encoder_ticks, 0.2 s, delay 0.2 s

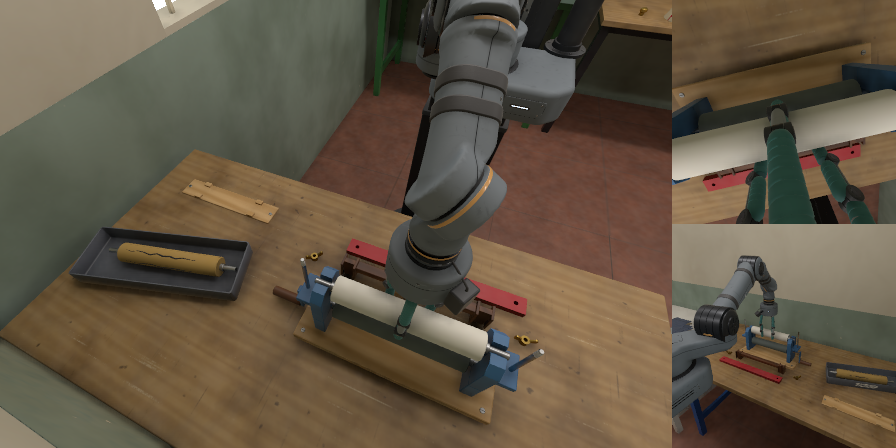R joints 29 -41 55 70 -18 65 -36, 655 18 161, 0 0 -100, 51 -86 0, 67. Torso joints 826. Base. Camera 892 7 690, -54 -27 -80, -41 91 -2
2379,1583,2668,2847,1847,2783,1635,67,826,0,0,2048

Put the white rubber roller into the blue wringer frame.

2388,1575,2694,2855,1867,2739,1644,58,826,0,0,2048
